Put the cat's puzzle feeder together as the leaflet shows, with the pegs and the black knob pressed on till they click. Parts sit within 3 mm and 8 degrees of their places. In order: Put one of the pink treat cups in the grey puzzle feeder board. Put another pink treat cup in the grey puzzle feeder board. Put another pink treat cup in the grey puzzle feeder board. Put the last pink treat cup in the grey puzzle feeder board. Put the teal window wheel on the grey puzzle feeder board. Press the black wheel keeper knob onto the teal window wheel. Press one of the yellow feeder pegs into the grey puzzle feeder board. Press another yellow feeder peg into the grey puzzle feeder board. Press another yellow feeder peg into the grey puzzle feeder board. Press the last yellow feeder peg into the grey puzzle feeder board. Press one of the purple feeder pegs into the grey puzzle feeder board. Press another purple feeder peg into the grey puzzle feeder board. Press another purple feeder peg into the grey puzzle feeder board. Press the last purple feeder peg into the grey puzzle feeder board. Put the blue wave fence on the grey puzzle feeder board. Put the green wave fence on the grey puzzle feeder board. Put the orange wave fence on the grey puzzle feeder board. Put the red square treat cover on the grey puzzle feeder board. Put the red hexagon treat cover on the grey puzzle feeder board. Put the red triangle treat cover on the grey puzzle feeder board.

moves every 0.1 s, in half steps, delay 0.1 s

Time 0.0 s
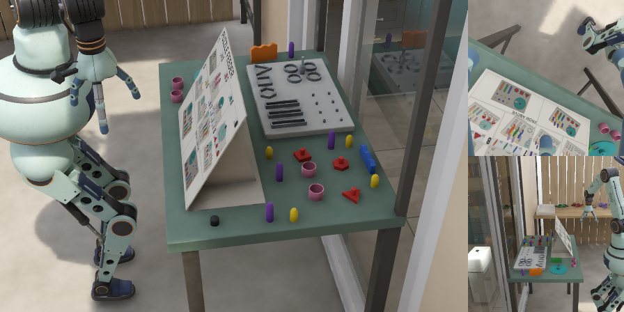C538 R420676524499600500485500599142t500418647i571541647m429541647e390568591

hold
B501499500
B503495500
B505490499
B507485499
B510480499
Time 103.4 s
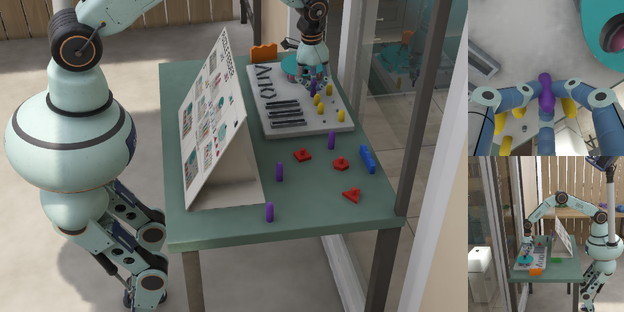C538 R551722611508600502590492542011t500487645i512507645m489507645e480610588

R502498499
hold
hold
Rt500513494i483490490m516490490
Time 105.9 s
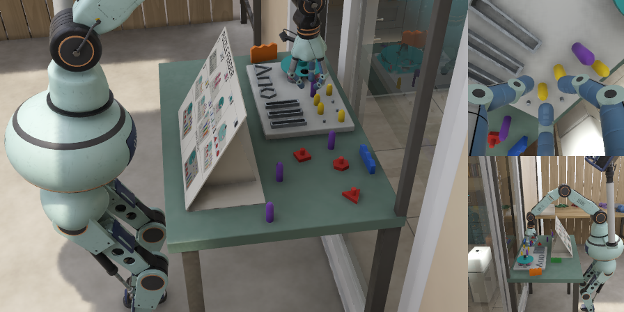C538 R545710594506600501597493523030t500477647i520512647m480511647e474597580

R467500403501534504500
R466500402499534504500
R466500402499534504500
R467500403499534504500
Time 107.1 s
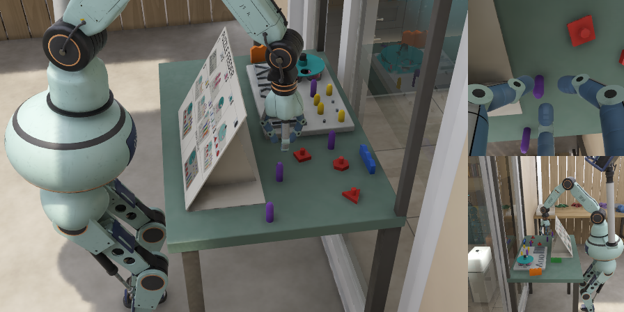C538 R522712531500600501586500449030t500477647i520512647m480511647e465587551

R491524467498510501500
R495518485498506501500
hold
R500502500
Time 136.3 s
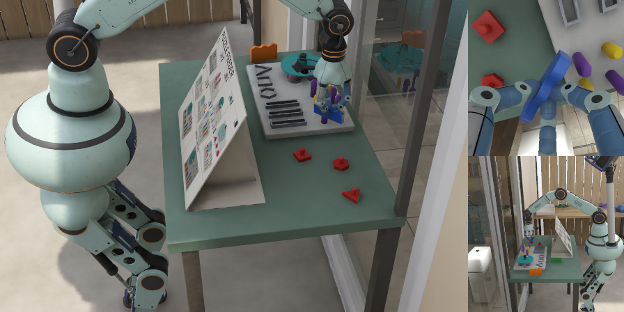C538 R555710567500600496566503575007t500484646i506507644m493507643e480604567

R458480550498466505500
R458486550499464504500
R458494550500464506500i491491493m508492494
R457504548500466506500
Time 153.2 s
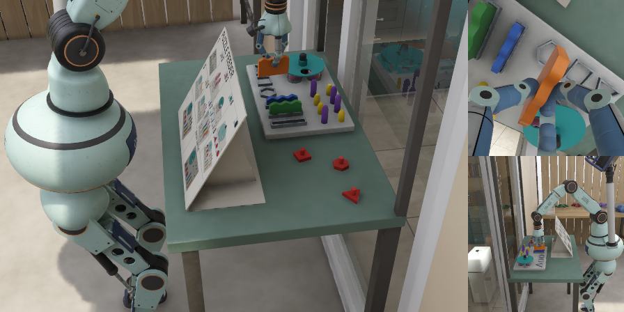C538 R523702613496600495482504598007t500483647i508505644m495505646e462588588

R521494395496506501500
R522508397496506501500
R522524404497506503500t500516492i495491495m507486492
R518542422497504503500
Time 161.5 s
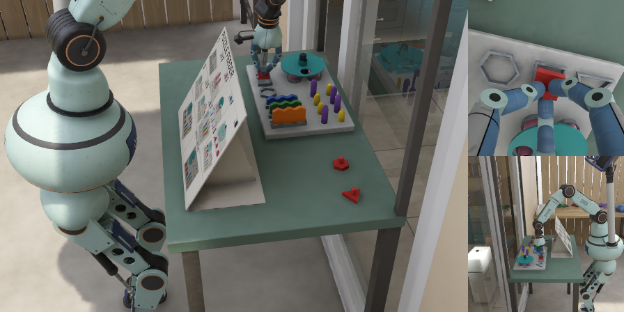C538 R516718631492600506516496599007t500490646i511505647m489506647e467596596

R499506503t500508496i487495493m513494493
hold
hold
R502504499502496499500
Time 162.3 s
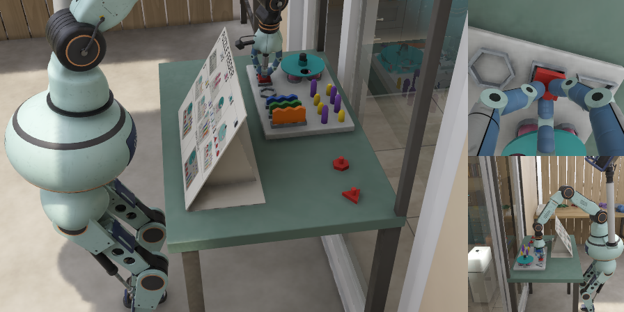C538 R517721631492599508513493599008t500490646i511505647m489506647e468598596

R498508501493500492500
R495510504492500488500
R496510506492500488500
R497506503t500507497i487496494m513494493
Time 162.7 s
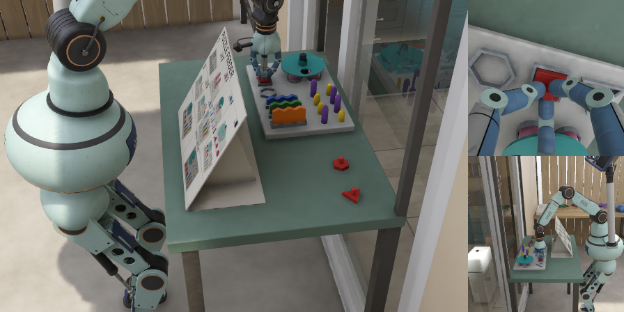C538 R517723631499600503512497599007t500491646i511506646m489507646e468598598

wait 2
Rt500503498i493498497m507497497
Rt500500499i499500500m500499500
Rt500498500i502501500m498501500
Rt500496500i503502500m497502500
Rt500492500i505504499m495503499
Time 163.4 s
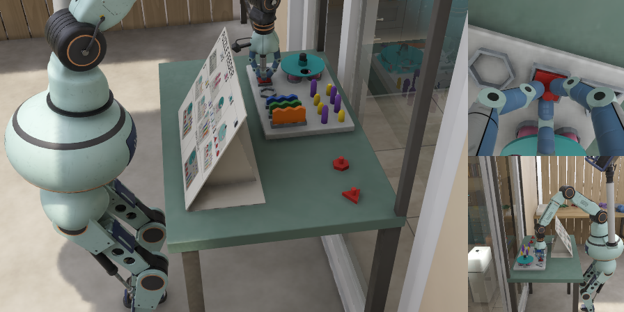C538 R516724632500600501512499599011t500489646i513506647m487507647e467598599

Ri505504500m495503500
Ri502502500m498501500
hold
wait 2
R502482495
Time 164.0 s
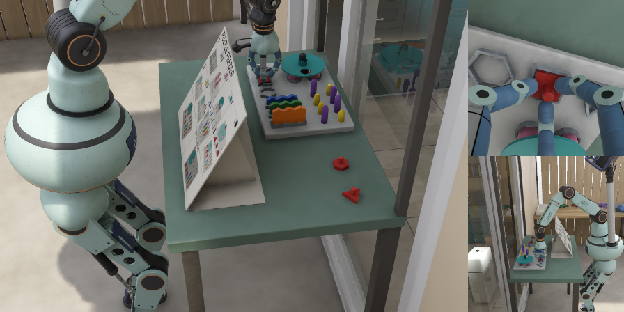C538 R516724632500600501512499599022t500481646i517510646m484510646e467598599

R509464484500504500500
R521458457500512500500
R533462430500520500500
R542466412498524501500
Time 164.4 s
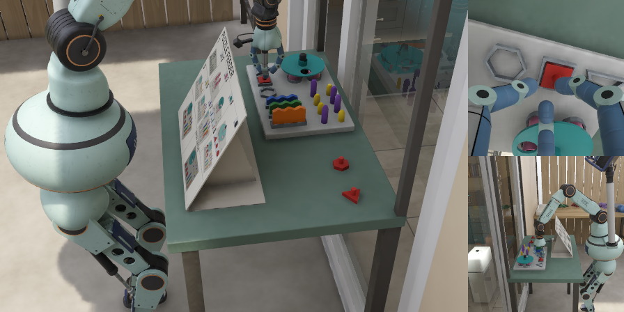C538 R519718627501600501517498599022t500481646i517510646m484509646e466594595

R546470406498524501500
R548474405498526501500
R547478403498526501500
R547482403500526500500
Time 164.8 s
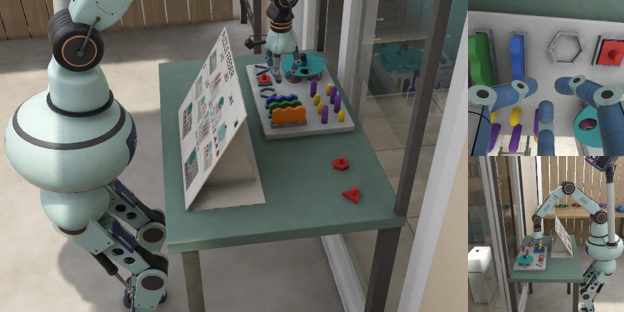C538 R528711607500600501535499594022t500481646i517510646m484509646e467591584

R549488401500526500500
R547494402498526501500
R547498403498524501500
R547504403498524501500
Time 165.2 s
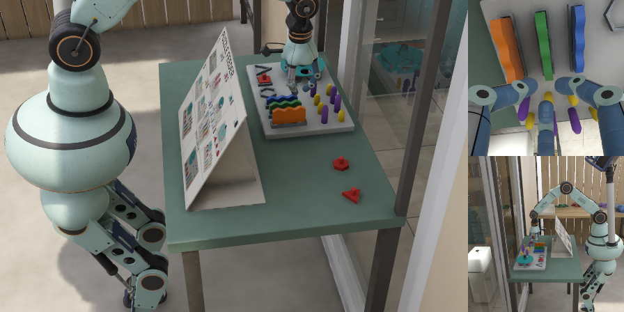C538 R538708585500600501553499585022t500481646i517510646m484509646e471593574

R547510402497526499500
R547516403497526499500
R547522402498526501500
R545530404500526500500
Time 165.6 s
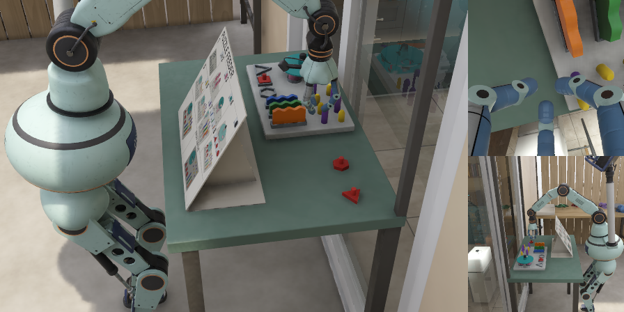C538 R549710563500600500568500573022t500481646i517510646m484509646e477599564

R543534409499524498500
R538536419497520499500
R532536434497518499500
R521534457497512499500
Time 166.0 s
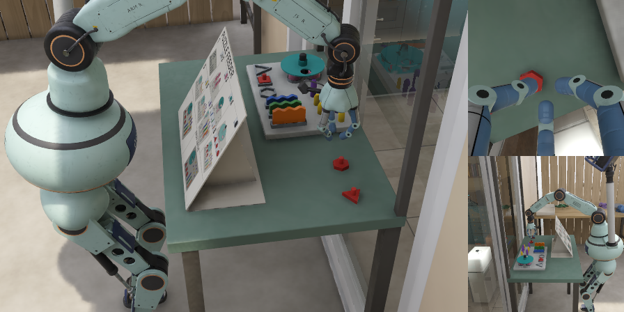C538 R558717543499600500580501559022t500481646i517510646m484509646e484612555

R511530477499506498500
R503518490
hold
hold
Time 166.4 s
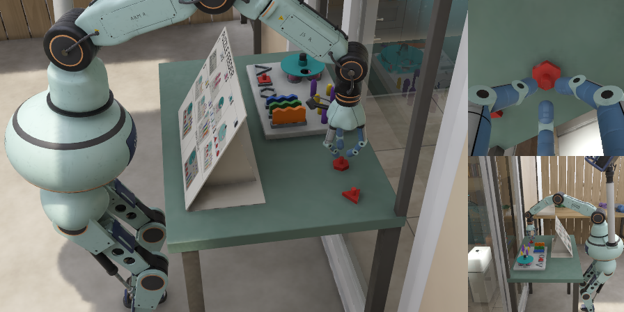C538 R561723536499600500584501554022t500481646i517510646m484509646e487618551

R501510502
R503522501t500504500i497498500m503498500
R502530499
R500530500t500504500i497498500m504498500
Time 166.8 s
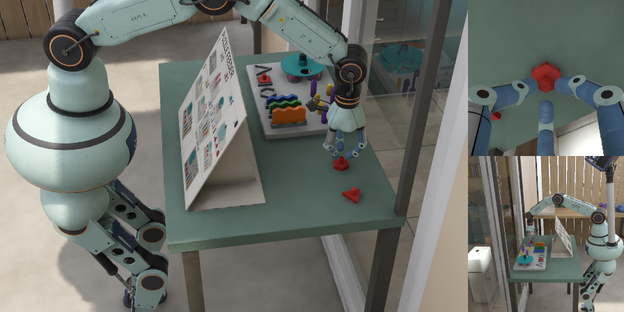C538 R561725537500600500584500554021t500482646i516509646m484509646e487620551

R500516500t500504500i496498500m504498500
Rt500504500m504498500
Rt500504500i496498500m504498500
Rt500499500i499500500m501499500
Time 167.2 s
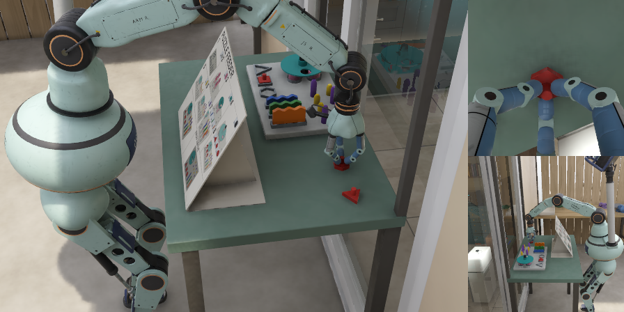C538 R561729537500600500584500554011t500488646i512507647m489507647e488622551

R500502500t500503498i495497497m505497497
Rt500507496i491495494m509495494
Rt500509495i489494493m511494493
Rt500508496i490494494
R498490505
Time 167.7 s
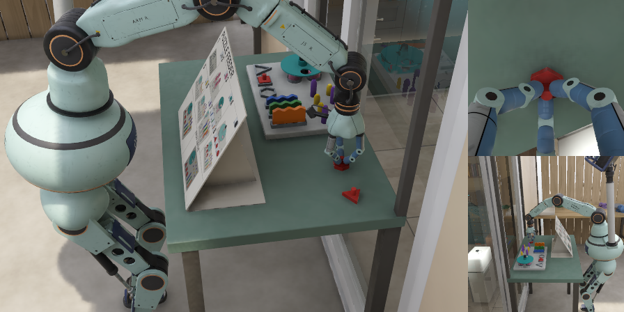C538 R561729537500600500584500554008t500488646i511506646m490506646e488622551

R492470513
R481454532498500501500
R469448557497498499500
R461446577497496499500
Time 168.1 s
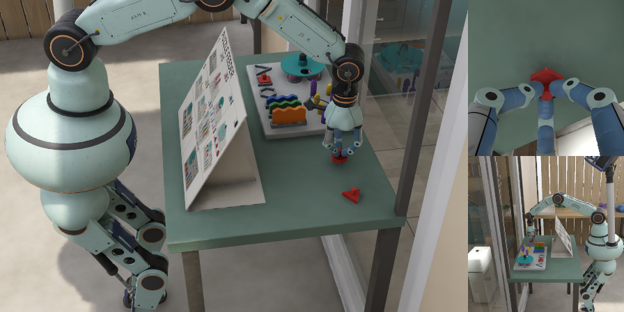C538 R559723540500600499584501554008t500488646i511506646m490506646e486616553

R458442582496496501500
R458442582496496501500
R456444583498496501500
R454454588498496501500
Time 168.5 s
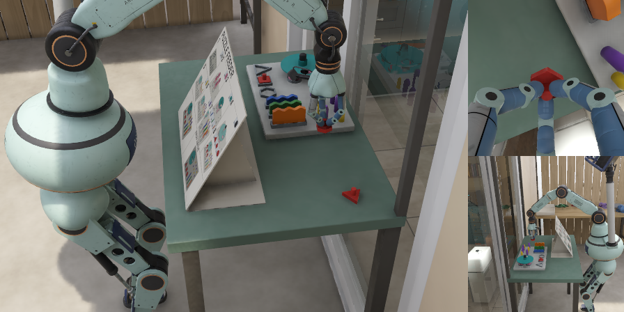C538 R550711557501600496582501557008t500488646i511506646m490506646e478601563

R451472593496496501500
R448488594
R448502594498498501500
R448512594496496501500
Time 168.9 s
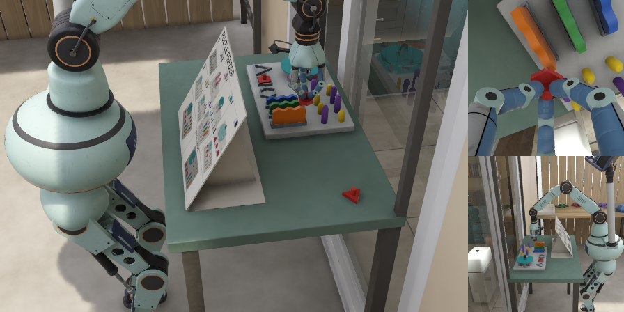C538 R540704578502600494581502559008t500488646i511506646m490506646e470591573

R448518594496496501500
R446522595498496501500
R446528590498496501500
R450534583498496501500
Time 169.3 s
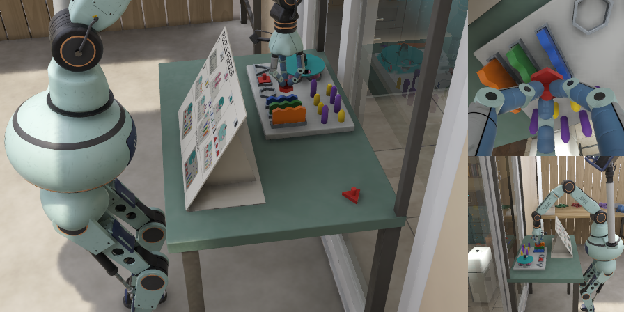C538 R528708598502600491579504561008t500488646i511506646m490506646e465589583

R459538567498496501500
R468538549
R482534527
R493526511500500500500
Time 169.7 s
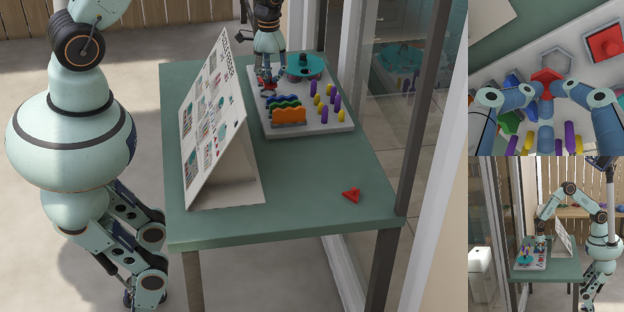C538 R519716613502599489577506563008t500488646i511506646m490506646e465592592

hold
R500502500
hold
hold
R500506500
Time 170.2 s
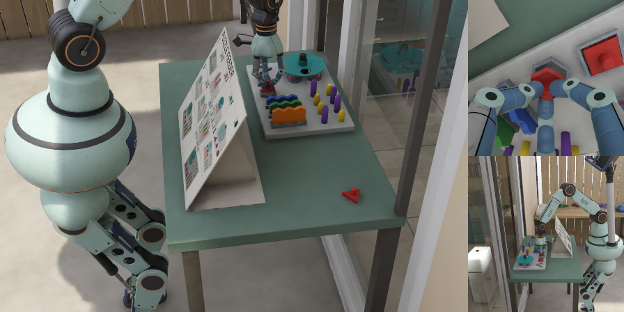C538 R518719615502599489577506563008t500488646i511506646m490506646e466594594

R500512500
R499512504
R499508509
R499508504506502500500
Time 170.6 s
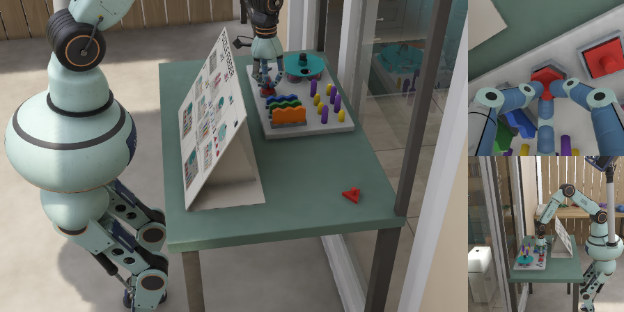C538 R518721615502599489577506563008t500488646i511506646m490506646e467595594

R499510498513502502500
R500510494514500504500
R502510493513500502500
hold
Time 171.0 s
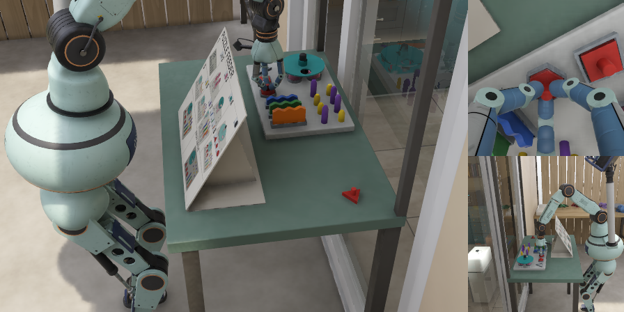C538 R518723616501600496578502563008t500488646i511506646m490506646e468595593

R499502498
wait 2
Rt500504499i495497498m505497498
Rt500501500i499500500m501500500
Rt500498500i502501500m498501500
Rt500496500i503502500m497502500
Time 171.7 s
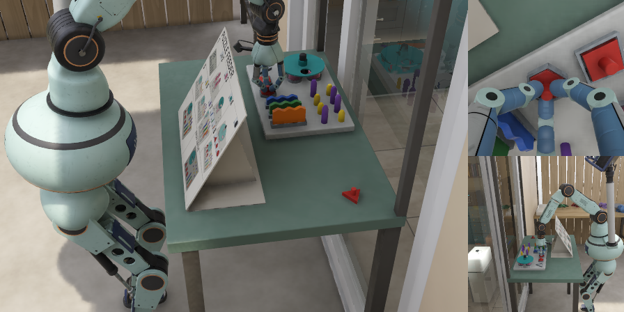C538 R518724615501600499578500563010t500488646i512507646m489506646e468595591

Ri503502500m497502500
Ri502501500m498501500
Rt500498500m497501500
Rt500497500i501501500m497501500
hold
Ri501501501m499501501
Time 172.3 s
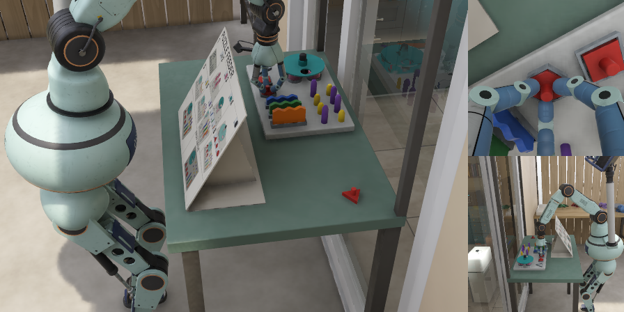C538 R518724615501600499578500563020t500482646i515509646m485508646e468595591

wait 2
R502480495500498500500
R507462485500496500500
R518454460500488500500
R530456433500480500500
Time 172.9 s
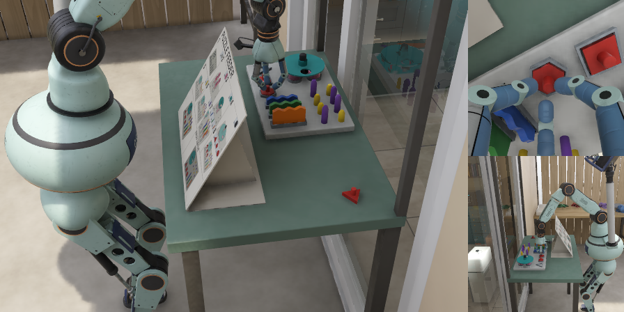C538 R519720614501600499577500564022t500481646i516510647m484509647e467593590

R539462415501476502500
R542468407501474502500
R544472400498474501500
R542478401497474499500
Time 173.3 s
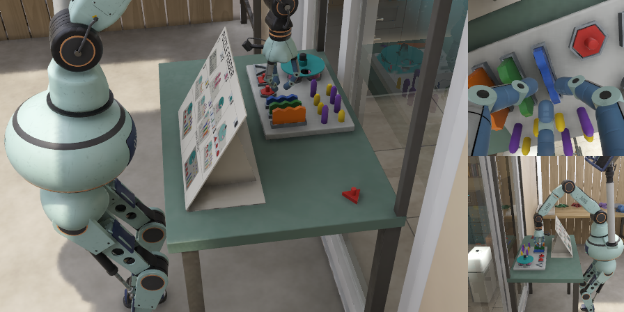C538 R526711596500600500565500576022t500481646i516510647m484509647e466589580

R544486400500472500500
R544494400500472500500
R546506400497472499500
R545514402497472499500
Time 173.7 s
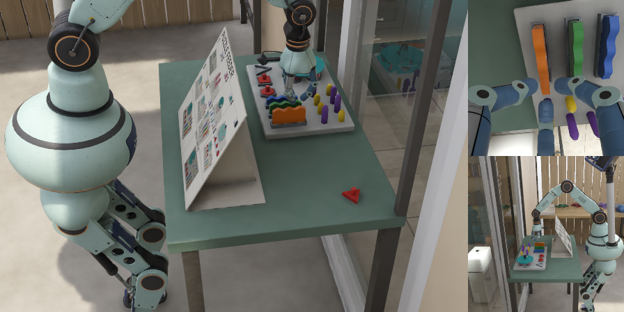C538 R536708574500600501547499588022t500481646i516510647m484509647e469590569

R544518400498472501500
R544520400498472501500
R542522401499472498500
R543522403499474498500
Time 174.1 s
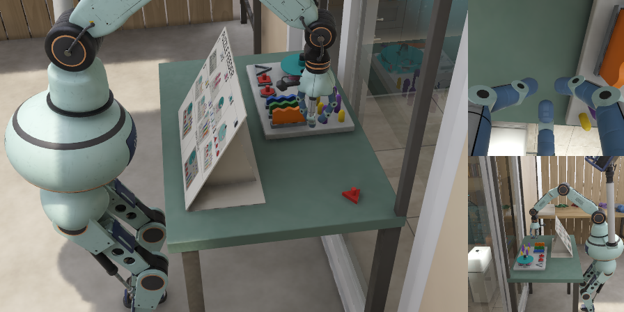C538 R545711552499600500527500596022t500481646i516510647m484509647e476599559

R543520403497474499500
R543518403497474499500
R542518401499472498500
R541516404499474498500
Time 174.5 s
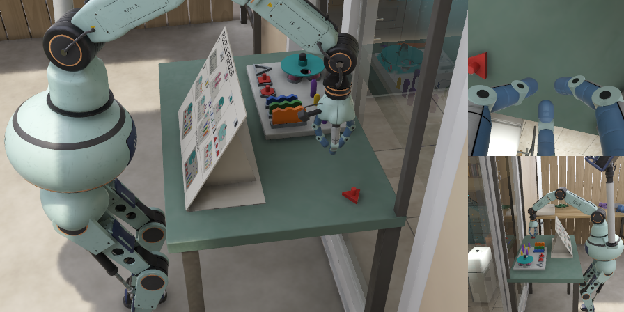C538 R555716530499600500507500600022t500481646i516510647m484509647e482610548

R537518416499476498500
R530520428498480501500
R522522452497488499500
R514522472499492498500
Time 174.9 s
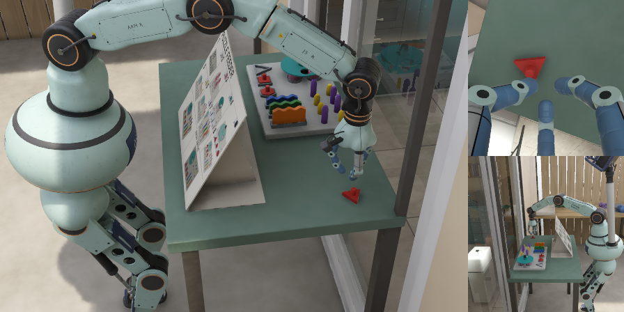C538 R562720511499600500488500599022t500481646i516510647m484509647e487626538

R506514487
hold
hold
R499512503
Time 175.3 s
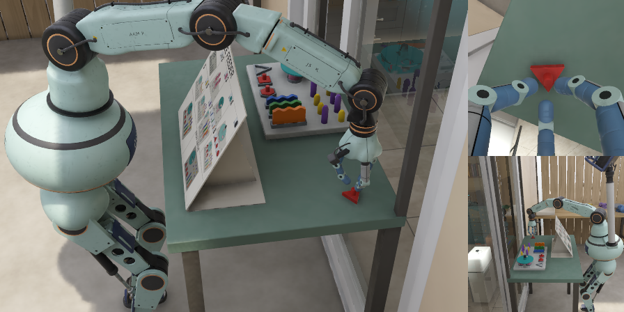C538 R564723507499600500485500599022t500481646i516510647m484509647e488632536

R497522503
R499524503
R498520501t500504501i495497500m505497500
R500516500
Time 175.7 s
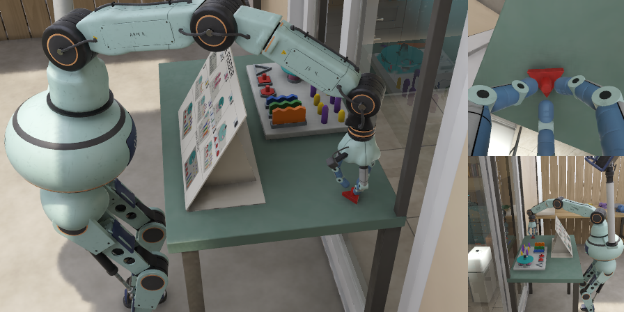C538 R564726507500600500485500599022t500481646i516510647m484509647e488633536

R500512500t500505500i495497499m505497499
Rt500506500i495497500m505497500
R500502500t500506500i495497500m505497500
Rt500502498i497498498m503498498
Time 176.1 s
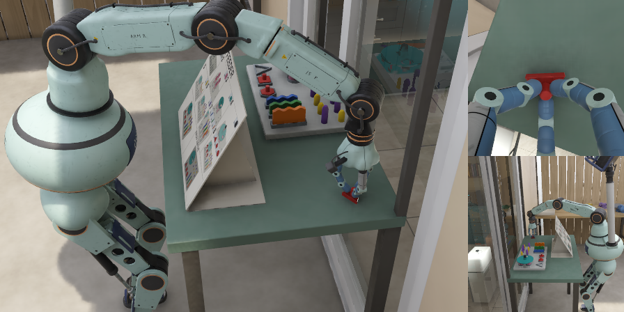C538 R564729507500600500485500599011t500486647i511507647m489506647e488635535

Rt500505496i493496495m507496495
Rt500509494i489493492m511493492
Rm512494493
R499496503
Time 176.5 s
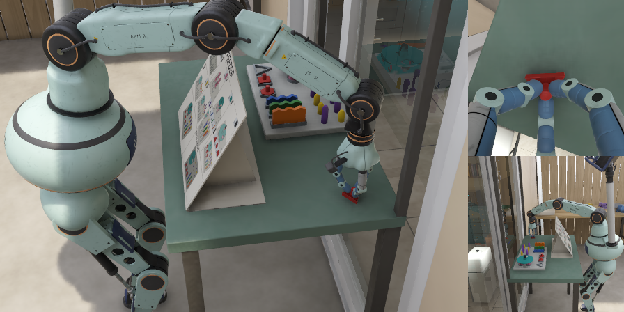C538 R564729507500600500485500599008t500487646i510506646m490506646e488635535

R496482512500502500500m511494494
R492468526
R482462553501506502500
R472464577499510503500
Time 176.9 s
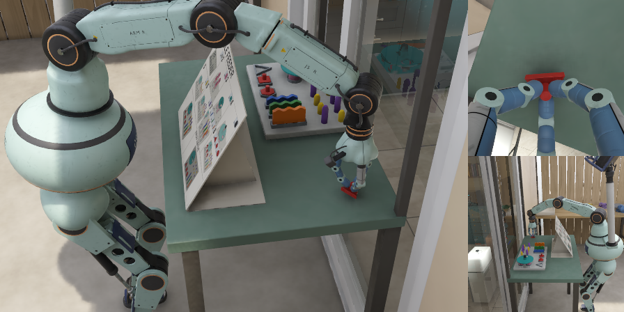C538 R563726510500600500486500599008t500488646i510506646m490506646e488630537

R466464592499512503500
R465466595501512502500
R465466595501512504500
R467464594499512504500
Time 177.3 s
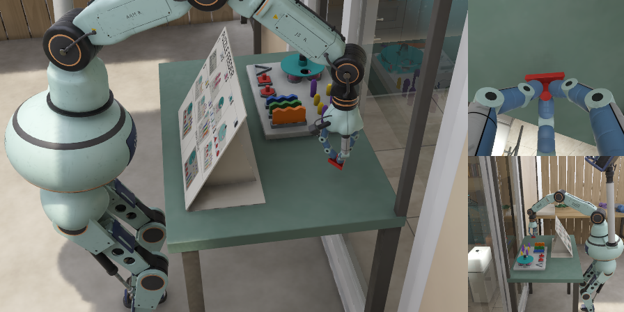C538 R556718529499600499494501600008t500488646i510506646m490506646e484613548

R467462596499512503500
R465462595501512502500
R465466595501510504500
R465470596501510504500
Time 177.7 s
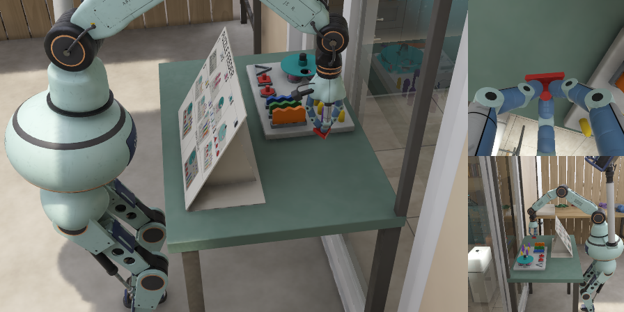C538 R548710550498600499504502600008t500488646i510506646m490506646e478601559

R464478599501512504500
R464484599501514504500
R465492601499512504500t500508496m510493493
R463498601499512503500
